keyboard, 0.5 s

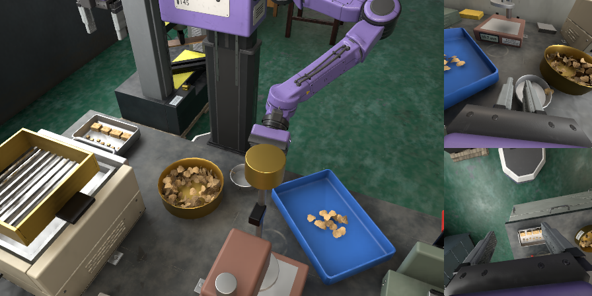R -325 422 893, 0 100 0, 91 0 -42, 94. L 72 641 553, -34 47 -81, -91 3 40, 24. Camera 668, -2 70 71, 100 3 0

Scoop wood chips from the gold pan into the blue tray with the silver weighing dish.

L> d5 w15 i1 q29 j1
